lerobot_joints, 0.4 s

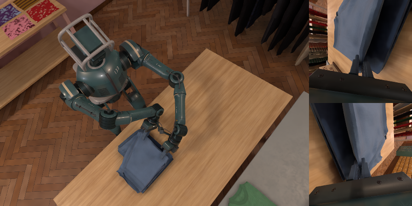R joints 101 -13 -124 78 -82 101 -102, 422 -37 882, 12 -70 -70, 7 -70 71, 8. L joints 79 18 -91 59 -58 53 29, 587 -25 886, 4 -71 -70, -5 70 -71, 10. Torso joints 365. Base. Camera 916 -154 2135, -44 22 -87, 63 77 -12
{"right_j1.pos": 100.7, "right_j2.pos": -13.1, "right_j3.pos": -124.2, "right_j4.pos": 78.5, "right_j5.pos": -82.0, "right_j6.pos": 101.2, "right_j7.pos": -102.1, "right_grip.pos": 8, "left_j1.pos": 78.8, "left_j2.pos": 17.7, "left_j3.pos": -90.6, "left_j4.pos": 58.7, "left_j5.pos": -57.7, "left_j6.pos": 53.1, "left_j7.pos": 28.9, "left_grip.pos": 9, "t1.pos": 364.7, "forward.pos": 0.0, "left.pos": 0.0, "turn_left.pos": 0.0}

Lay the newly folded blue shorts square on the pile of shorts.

{"right_j1.pos": 100.4, "right_j2.pos": -13.7, "right_j3.pos": -124.0, "right_j4.pos": 77.6, "right_j5.pos": -81.7, "right_j6.pos": 101.3, "right_j7.pos": -101.9, "right_grip.pos": 5, "left_j1.pos": 78.7, "left_j2.pos": 18.5, "left_j3.pos": -90.6, "left_j4.pos": 59.4, "left_j5.pos": -57.8, "left_j6.pos": 53.1, "left_j7.pos": 28.7, "left_grip.pos": 5, "t1.pos": 364.7, "forward.pos": 0.0, "left.pos": 0.1, "turn_left.pos": 0.0}
